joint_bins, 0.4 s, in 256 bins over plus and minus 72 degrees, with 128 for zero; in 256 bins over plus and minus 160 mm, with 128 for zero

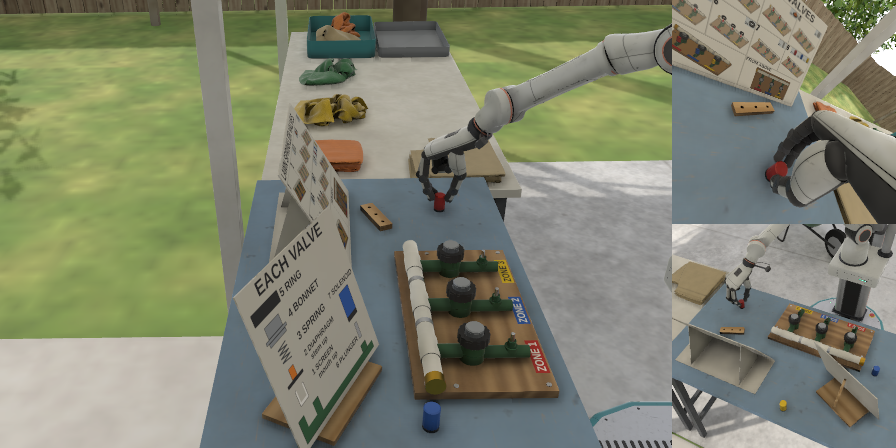R joints 38 34 91 15 22 -34, 651 -409 899, 0 0 -100, 89 -46 0, 21, tips 21 44 176, 33 86 178, 9 87 178, -14 57 86, -30 57 78. Torso joints 503. Base. Camera 887 1140 1723, 2 -86 -51, -100 -2 -1

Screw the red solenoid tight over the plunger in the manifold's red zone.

128 125 128 124 131 130 11 128 131 127 128 126 127 128 126 127 128 128 125 127 129 125 128 128 128 128
